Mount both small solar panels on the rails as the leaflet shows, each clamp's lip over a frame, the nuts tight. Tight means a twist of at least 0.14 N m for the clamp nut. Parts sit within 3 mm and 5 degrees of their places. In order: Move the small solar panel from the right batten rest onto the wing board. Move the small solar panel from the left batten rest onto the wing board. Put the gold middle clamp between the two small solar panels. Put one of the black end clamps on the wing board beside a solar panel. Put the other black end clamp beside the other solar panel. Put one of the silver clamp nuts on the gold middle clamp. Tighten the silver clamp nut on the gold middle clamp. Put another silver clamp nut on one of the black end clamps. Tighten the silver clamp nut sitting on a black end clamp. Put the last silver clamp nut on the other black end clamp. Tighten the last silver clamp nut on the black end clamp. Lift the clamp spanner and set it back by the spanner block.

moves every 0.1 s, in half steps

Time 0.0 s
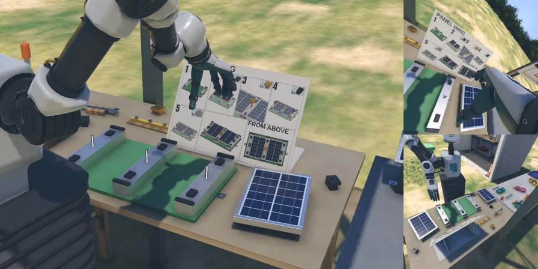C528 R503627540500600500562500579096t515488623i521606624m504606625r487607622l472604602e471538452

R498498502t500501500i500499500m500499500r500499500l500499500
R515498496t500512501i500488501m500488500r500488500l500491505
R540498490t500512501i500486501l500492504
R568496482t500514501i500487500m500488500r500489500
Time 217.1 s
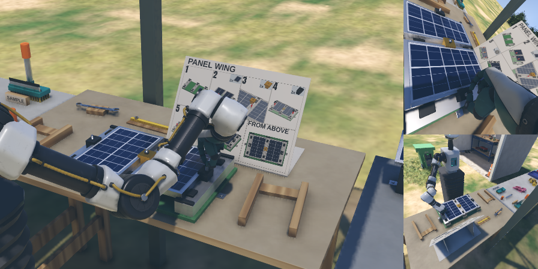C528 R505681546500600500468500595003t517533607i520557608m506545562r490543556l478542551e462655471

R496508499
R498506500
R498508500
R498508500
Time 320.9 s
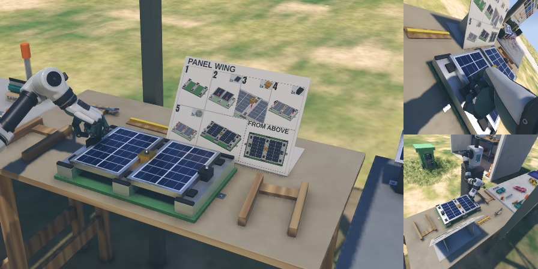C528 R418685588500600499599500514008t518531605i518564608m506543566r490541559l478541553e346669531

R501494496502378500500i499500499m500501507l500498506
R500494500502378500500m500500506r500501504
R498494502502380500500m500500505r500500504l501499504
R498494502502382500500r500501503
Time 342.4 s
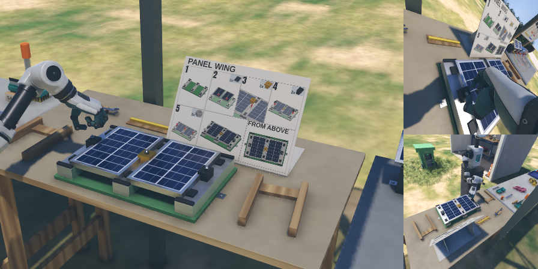C528 R417677589499600500596501528009t517530606i518565608m506544574r490540566l478539560e350669528

Rt501493509i498509511
Rt501481517i497524517
Rt501470516i498532513
Rt499471508i500526504
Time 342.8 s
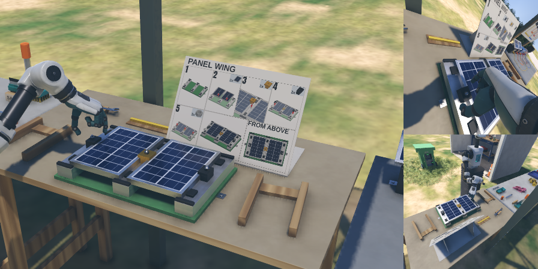C528 R417677589499600500596501528049t518505624i514595626m506544574r490540566l478539560e350669528

Rt498478500
Rt497489498i501507498
Rt498493499
hold
hold
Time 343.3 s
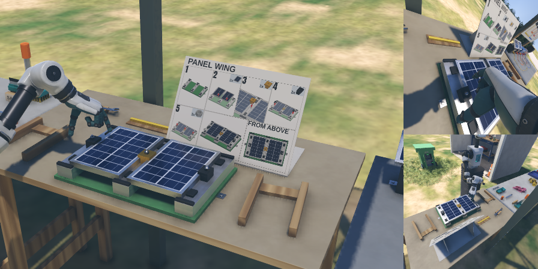C528 R417677589499600500596501528071t515488623i516605624m506544574r490540566l478539560e350669528

hold
hold
R498496500500484498500t500516502i500483502
R498496500500470498500t500517502i500481502
R498496498500462500500t500514501i500484501
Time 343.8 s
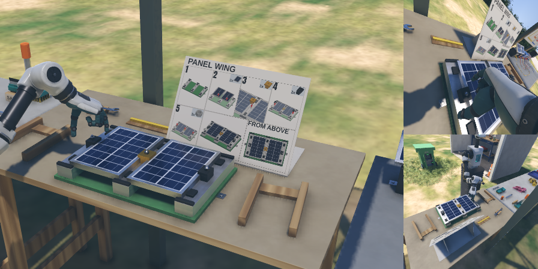C528 R417678589500600500593500537052t515500625i516591625m506544574r490540566l478539560e351669525

R498496498500462500500t500509500i500488500
R498496498500462500500t499510500i499488500
R498496498500462500500t500511500i500488500
R498494500502462500500t500510500i500488500
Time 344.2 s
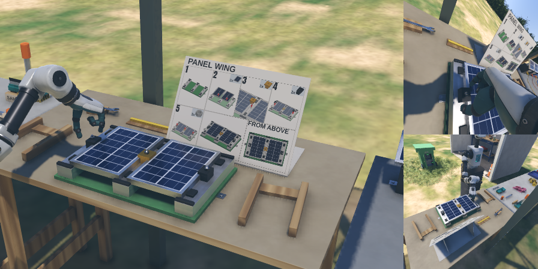C528 R417678588500600500580500560033t515512625i515576626m506544574r490540566l478539560e356669519

R498494500502462500500t500509500i500494500
R498494500502464500500t500509500i500494500
R498496498500462500500i500499500
R498496498500462500500t501507498i501489498r500500499l501500499
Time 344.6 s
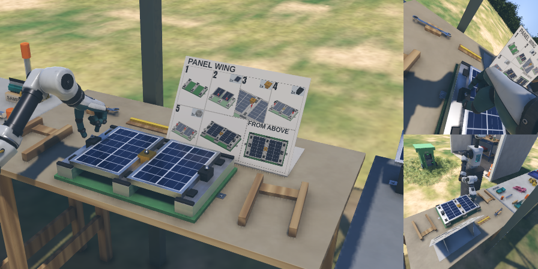C528 R418677589500600500562500578018t515523625i515568626m506544574r490540566l478539560e361667513

R498496498500462500500t500504500i500498500r500499500l501500500
R500496498502462500500t500508498i500493498r500500499l500500499
R500494500502462500500t499501500i499503500r500500501l500500501
R500494500502462498500
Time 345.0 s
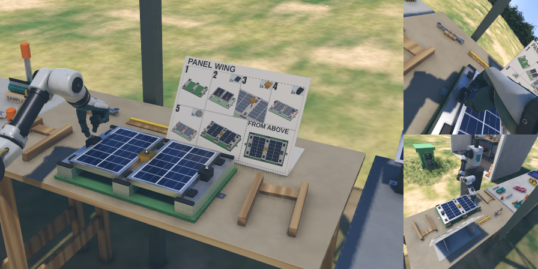C528 R418677588500600500543500590009t515529624i516562624m506544574r490540566l479539559e366664509

R498494500500466498500
R496500499500478500500i500502501
R496500499
R496502499
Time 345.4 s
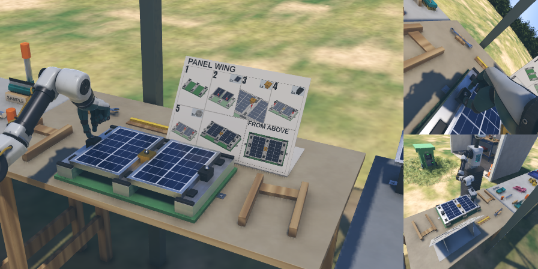C528 R418677588500600500524500597012t515528624i515566625m506544574r490540567l479539560e368662508

R498502498500500500500
R498504500
R498504500
R496504499
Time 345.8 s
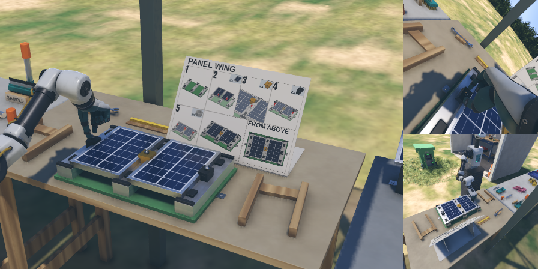C528 R418679588500600500524500597012t515528624i515566626m506544574r490540567l479539560e368662508

R496502499
hold
hold
R498496498
hold
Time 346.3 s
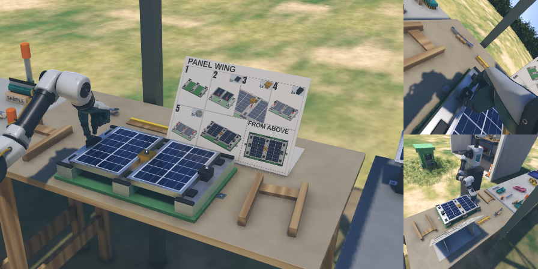C528 R418680588500600500524500597012t515528624i515566626m506544574r490540567l479539560e367662508

hold
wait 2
R496498499t500502500i500497499r500500499
R498500500t501509498i501490497m500500498r500500498l500500498
R498504500t500503499i500496499m500500501r500500499l500500499
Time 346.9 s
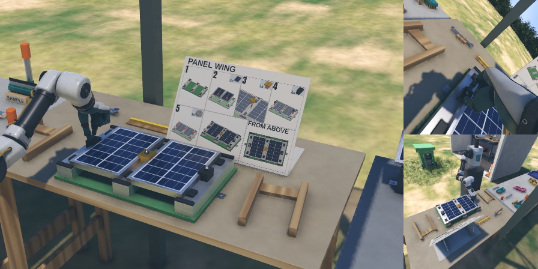C528 R418680588500600500524500597005t515532623i516560624m506544573r490540565l479539559e367662508

R498504500t501509498i501491498m500500498r500500498l500501498
R496506499t501514495i502487495m500500497r500500497l501500497
R496504499500502500500t501513496i502487496l501501497
R496504499t500506499i501493498m500500497r500500497
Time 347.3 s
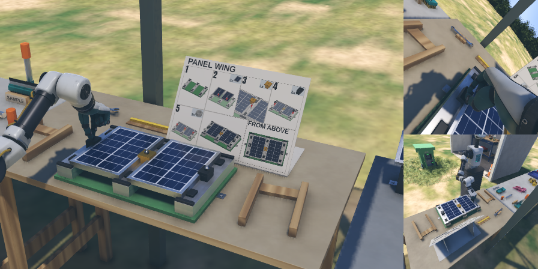C528 R418681589500600501525499597000t516538622i517554622m506544570r490540562l479540556e367663508

Rt500502500i500499500m500500497l500501498
R498506500498508500500t500504499i500498499r500501498
R498506498498524500500t501507498i501495499
R501504496498536500500t501508498i501494499
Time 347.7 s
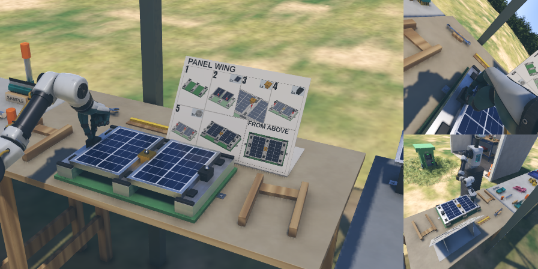C528 R418681589501600500534499594000t515537622i517554623m507544568r490541560l479540554e366664508

R503504496500542502500t501509497i501493498
R503504494500544502500t501511497i501491497
R503506492498546500500t502513496i502490496
R503506492498544500500t502514495i502489496r500501499
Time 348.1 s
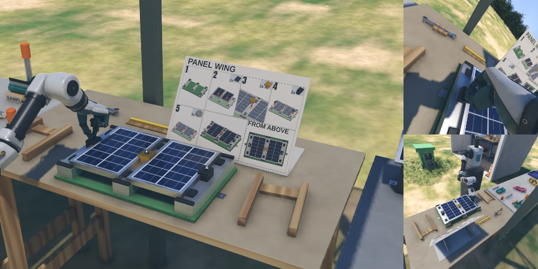C528 R419680588500600501556499583000t515538623i517554623m507544567r490541560l479540554e362667510

R502506490496544499500t502515494i502487495m500500499
R502506488498544500500t502516494i501486494l500500499
R500506488498544502500t503516494i502485493
R495504491498534502500i502486494m500501499r499500499
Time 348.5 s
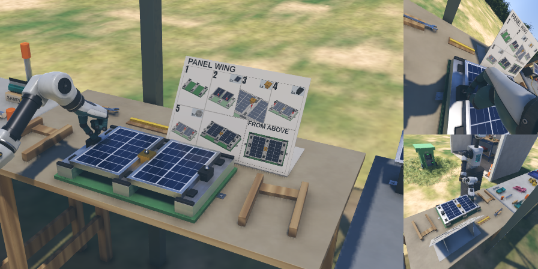C528 R420681586500600501580499560000t514545621i519551623m507544567r490542559l478540554e357669514

R494500497498520500500t503513494i502485493
Rt501495504i497509503m500500508r500499507l500499506
R498494500500498500500t502496504
Rt502498503r500499506
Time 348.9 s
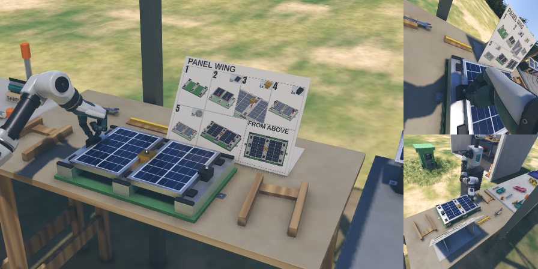C528 R420681586500600500583500556000t514541624i517556625m507544572r490540564l478539558e356670516

Rt502501500i499499500
Rt502508497i501492498m500500499r500500499l501500499
Rt502509497i502490497m500500497r500500497l501500498
R498492500t501508497i501492497l501500497
